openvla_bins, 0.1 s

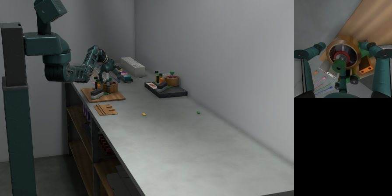R -233 -93 2756, 9 89 45, -88 28 -38, 103, tips 0 -60 152, 52 30 152, -52 30 153. Base. Camera 1526, 0 -96 -27

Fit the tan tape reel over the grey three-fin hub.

126 113 122 128 128 128 179 128 128 128 128 128 128 128 128 128 128 128 128
